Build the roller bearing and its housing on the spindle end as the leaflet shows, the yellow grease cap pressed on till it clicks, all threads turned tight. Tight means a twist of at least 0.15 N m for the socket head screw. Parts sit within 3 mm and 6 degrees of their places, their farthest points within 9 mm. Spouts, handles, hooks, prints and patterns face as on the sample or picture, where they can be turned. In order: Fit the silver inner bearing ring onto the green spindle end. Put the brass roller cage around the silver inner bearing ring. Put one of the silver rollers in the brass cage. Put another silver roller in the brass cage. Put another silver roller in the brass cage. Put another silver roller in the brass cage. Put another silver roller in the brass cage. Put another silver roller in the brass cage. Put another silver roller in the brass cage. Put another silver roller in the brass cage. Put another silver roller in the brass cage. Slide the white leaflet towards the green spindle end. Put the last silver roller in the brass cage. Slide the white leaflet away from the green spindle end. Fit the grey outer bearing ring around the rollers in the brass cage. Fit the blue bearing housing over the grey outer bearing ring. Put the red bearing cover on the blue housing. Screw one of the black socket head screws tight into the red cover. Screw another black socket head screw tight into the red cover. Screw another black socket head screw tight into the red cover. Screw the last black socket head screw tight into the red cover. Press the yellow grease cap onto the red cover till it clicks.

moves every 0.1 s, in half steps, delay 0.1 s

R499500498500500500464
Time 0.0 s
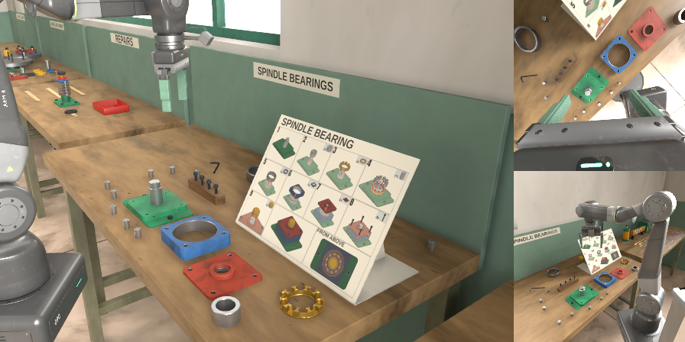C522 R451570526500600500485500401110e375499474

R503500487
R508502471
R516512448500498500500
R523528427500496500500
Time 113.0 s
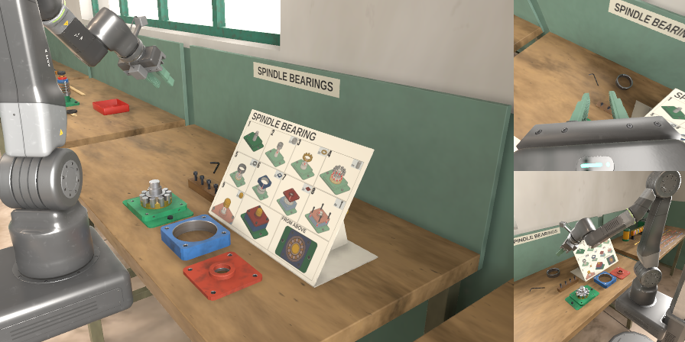C522 R438566574545568558587482454036e396480463

R575502477498576484500
R572508474494576485500
R569516470492578486500
R564524469490578486500
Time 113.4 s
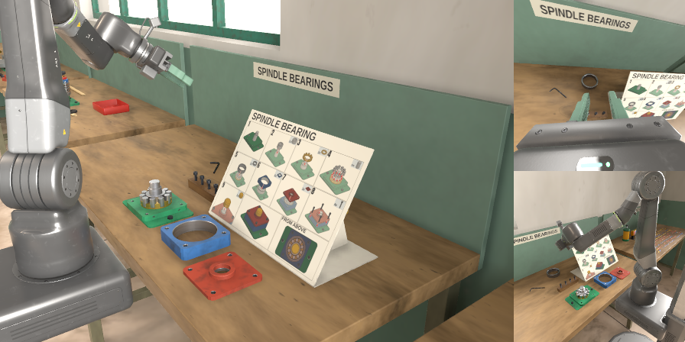C522 R454566569576561521546472416036e398483481

R560530471487578489500
R556540470485578492500
R551548469486576494500
R548556470484576496500
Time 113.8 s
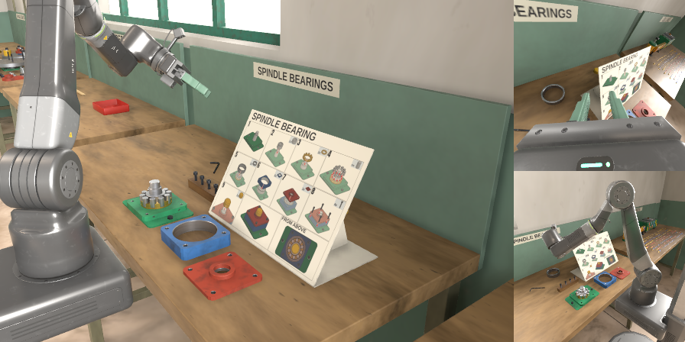C522 R468573563578554469489462408036e403492507

R542564472485576498500
R535578478486568502500
R528584482488558503500
R518584484492542500500
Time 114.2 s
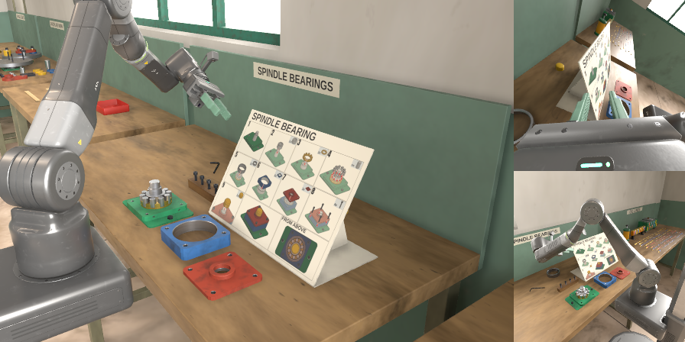C522 R476585558553547430446455429036e417511531

R511576489494524502500
R507556494498510501500
R503538495500504500500
R499518496
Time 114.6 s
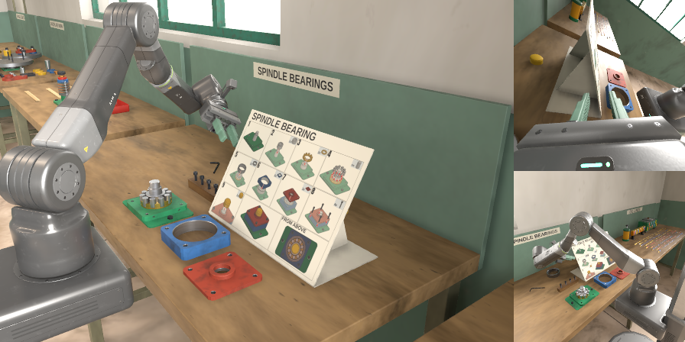C522 R480603556530543415430450449036e426525541

R499504498
hold
hold
R506506484
R510514468
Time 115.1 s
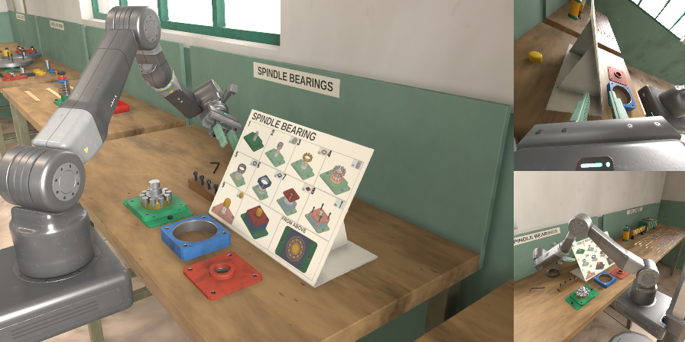C522 R481607556530543415429450450036e426527542

R513516463
R513516463
R513516463500502500500
R512514468
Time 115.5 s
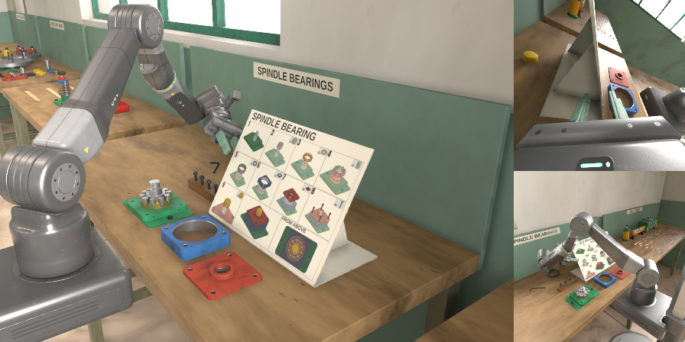C522 R483610550530543415429450450036e429526540

R507508479
hold
R499498496
R499498498502500499464
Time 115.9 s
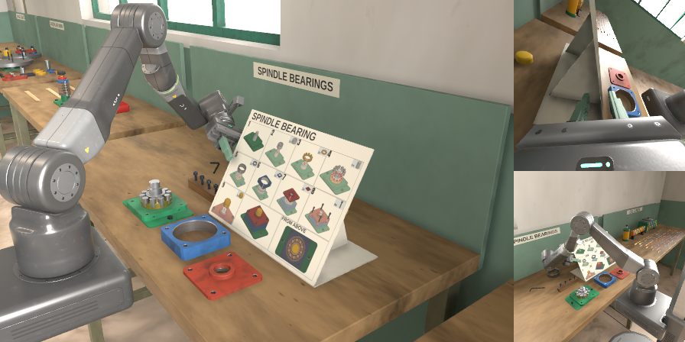C522 R485613545529543414429450451036e430525540

hold
R499498496500500500500
hold
hold
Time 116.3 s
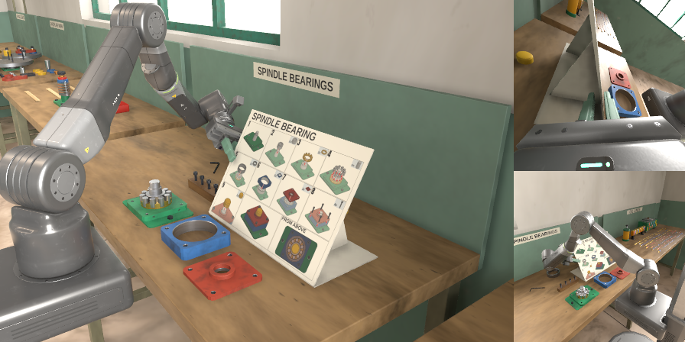C522 R485613545529543415429450451006e430525539

hold
R501500498
R508500492
R518500482
R531500470
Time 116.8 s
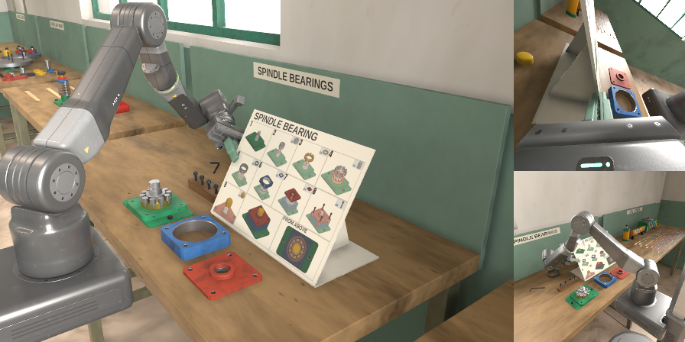C522 R485612544529543415429450450003e431525539

R541500461
R548500457
R548500457
R541500461
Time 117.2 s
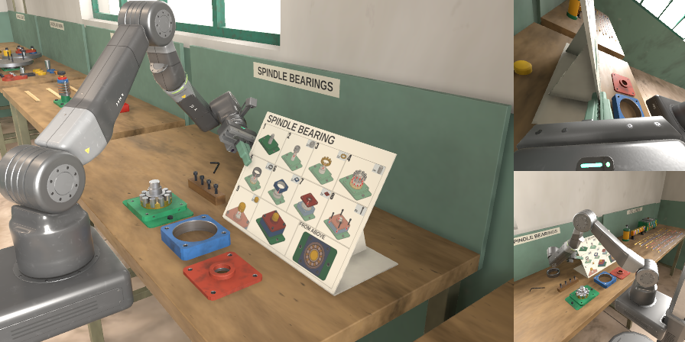C522 R495612536529543415429450450002e436524536

R534500466
R526500474
R518500482500500500527
R509500489
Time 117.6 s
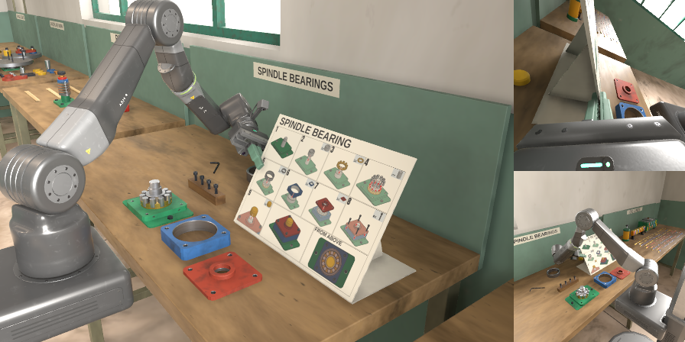C522 R502612531529543415429450450002e441523532

hold
hold
hold
hold
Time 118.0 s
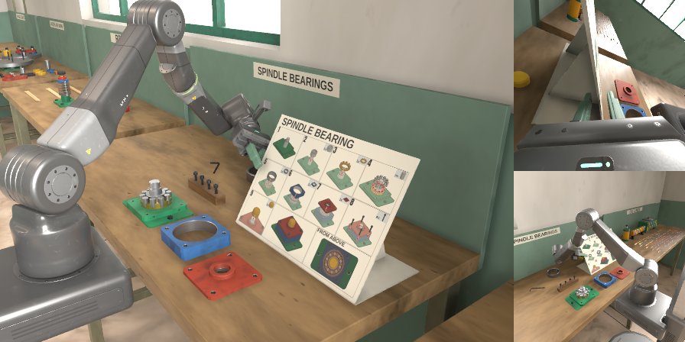C522 R503613530529543415429450450029e442523532

R497496503
R491488521
R484478540
R481472549
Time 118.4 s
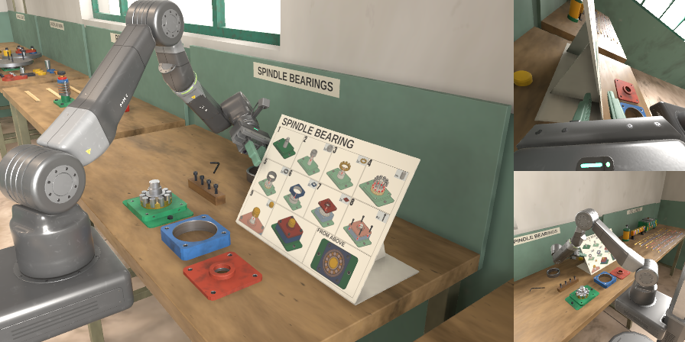C522 R502612532529543415429450450029e441524532

R483472549
R489484528
hold
R499498496
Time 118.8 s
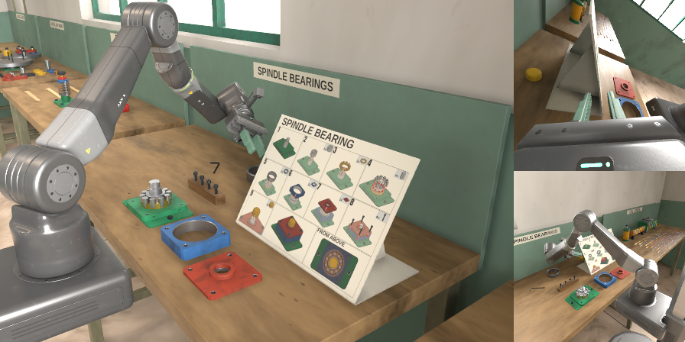C522 R499607542529543415429450450029e438525535

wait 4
R499500496
hold
hold
hold
R501494512502500501540
R504494530509498502540
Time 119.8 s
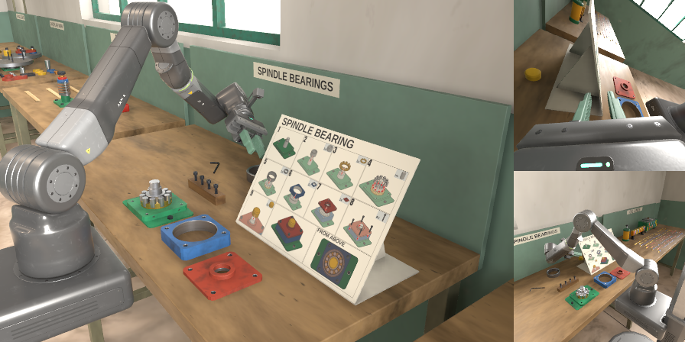C522 R499607542529543415429450450029e438525535

R506510557529496506540
R508526581547494512540
R508536593558492515540
R506544596564492519536
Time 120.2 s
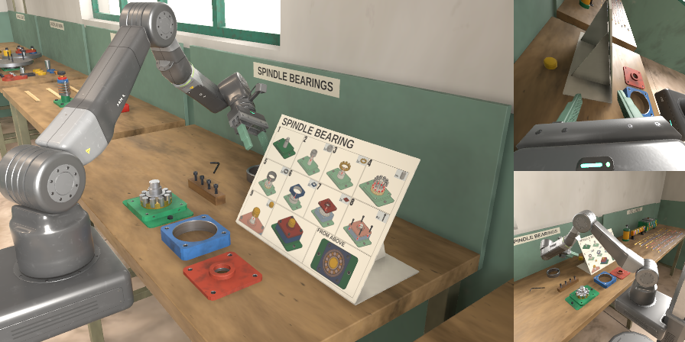C522 R500608552529557423432455442066e437525536

R506546596563492524500
R506548596561492526500
R504548596560492527500
R501548593558492527500
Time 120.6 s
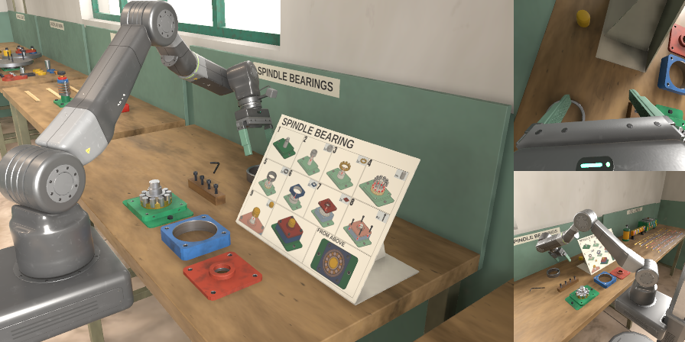C522 R502620576519591463442480421109e438524535

R502546581546494524500
R501540564533496520500
R501534541518496512500
R502526520507498504500
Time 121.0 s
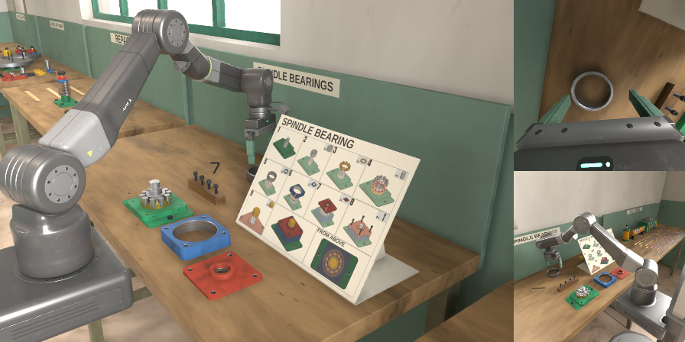C522 R502630595502600496448498414109e444530536

R500512506
R498502501
hold
hold
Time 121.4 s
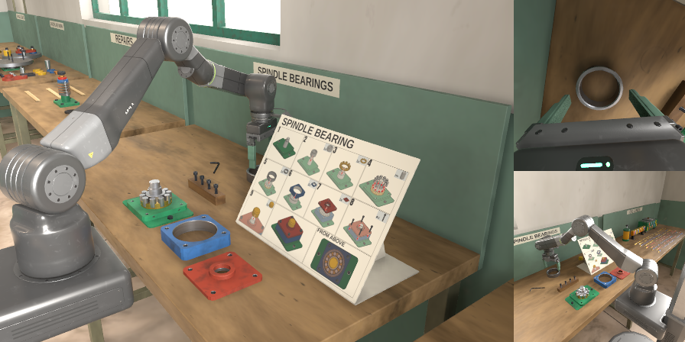C522 R502633598500600499449500414109e445533537

R501520496502500501500
R501538496
R501540496
R499532498
